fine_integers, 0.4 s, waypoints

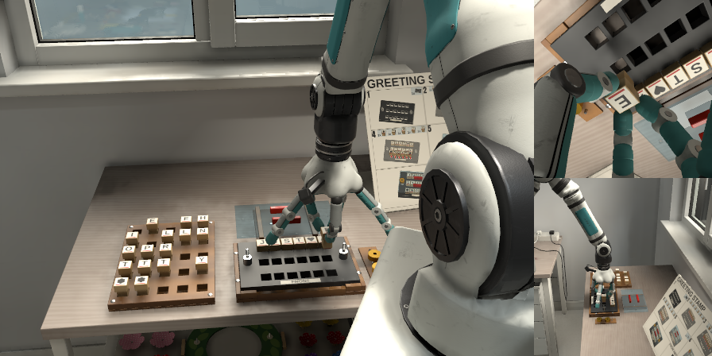R 309 -377 826, 1 0 -100, 48 -87 0, 23, tips 0 -19 147, 106 -34 135, 11 16 147, -11 15 147, -105 -34 135. Base. Camera 100 367 1350, 35 -80 -48, -92 -40 -1
30943,-37724,82585,30410,7865,98,2258,0,-1946,14680,10595,-3436,13515,1132,1569,14684,-1118,1543,14703,-10548,-3410,13502,0,0,0

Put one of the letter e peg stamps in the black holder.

30711,-37811,80330,30421,7874,-20,782,0,-1700,14520,10630,-3445,13462,1096,1328,14599,-1024,1321,14570,-10636,-3424,13462,14,-2,-1
